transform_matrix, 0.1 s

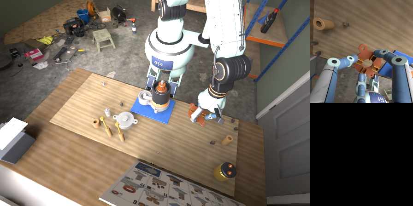R 410 299 907, 0 0 -100, -13 -99 0, 57, tips 0 -18 146, 37 21 147, -42 24 147. Base. Camera 782 206 1438, -54 -17 -82, -36 93 4
matrix: 0.992 -0.126 0.005 0.410 -0.126 -0.992 0.004 0.299 0.004 -0.004 -1.000 0.907; gripper: 0.057; thumb: 0.000 -0.018 0.146; index: 0.037 0.021 0.147; middle: -0.042 0.024 0.147
base: 0.000 0.000 0.000

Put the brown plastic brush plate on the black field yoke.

matrix: 0.981 -0.196 0.006 0.410 -0.196 -0.981 0.004 0.280 0.006 -0.005 -1.000 0.955; gripper: 0.042; thumb: 0.000 -0.015 0.145; index: 0.026 0.017 0.145; middle: -0.032 0.021 0.146
